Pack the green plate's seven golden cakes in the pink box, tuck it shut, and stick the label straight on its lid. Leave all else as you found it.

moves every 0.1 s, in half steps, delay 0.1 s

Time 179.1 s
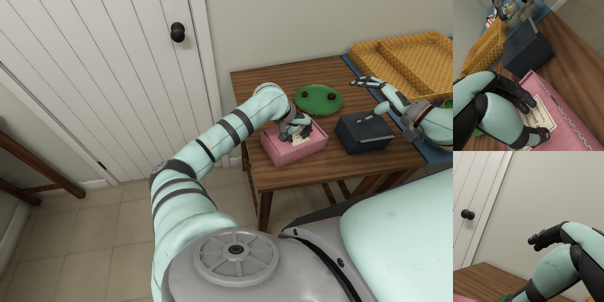C553 R577606365435561546491434575080t512490603i518589604m503589605e675566322 L541633358502600501408502462030t513482605i518440605m504439605e465593302

L495516497
L500510498
hold
L500498498
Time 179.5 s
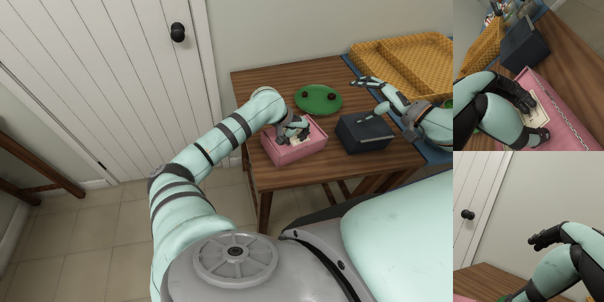C553 R577606364435561546491434575080t512490603i518589604m503589605e675566322 L540635358501600501407502462030t512482604i518440605m504439605e464594300

L498486498t501503500i500497500m500497500
L493458497t501510500i500491500m500491500
L484434493t500514500i500486500m500486500
L460430485t500517500i500483500m500484500e462470495
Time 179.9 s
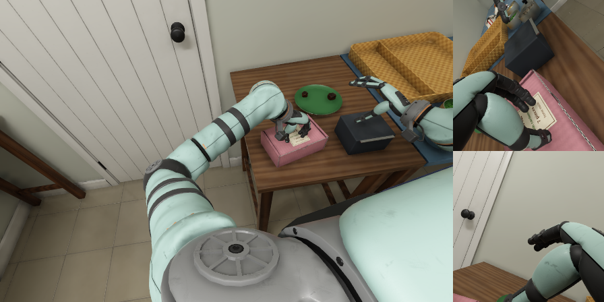C553 R577606365435561546491435575080t512490603i518589604m503589605e675567322 L539629358502600501407502462041t513487605i518434605m504434605e463592301

L441436481t500517500i500482500m500483500
L433444479t500516498i500487499m500484500
L433448479t500510498i500491498
L448460484
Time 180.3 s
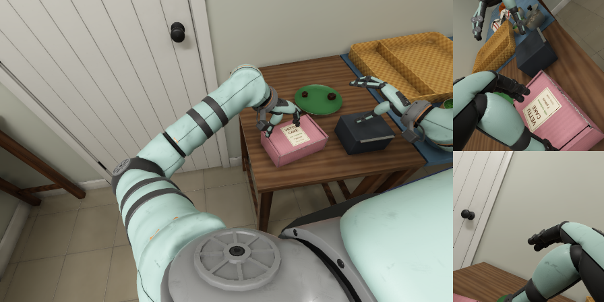C553 R577606365435561546491434575080t512490603i518589604m503589605e675566322 L526615354502600502408502462081t513507604i518414605m504413606e452585298

L467474488
L484486493
hold
L498496498
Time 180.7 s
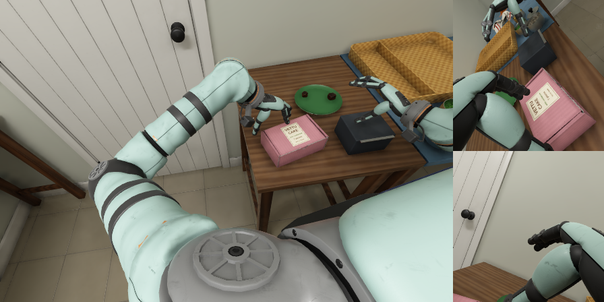C553 R577606365435561546491435575080t512490603i518589604m503589605e675566322 L520611352502600502407502462081t513510603i518415605m504410605e446580295

hold
L500498498
hold
hold
R501496496
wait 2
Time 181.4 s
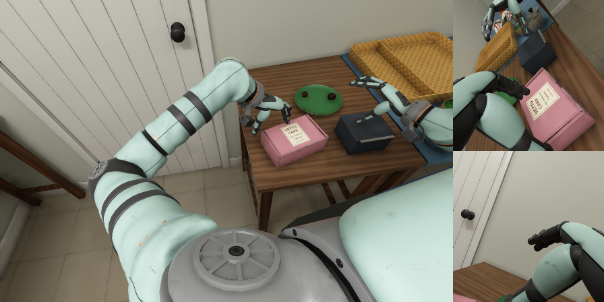C553 R577606365435561546491435575080t512490603i518589604m503589605e675566322 L520611352502600501407502462081t513510603i518414605m504410605e446580295

hold
hold
hold
hold
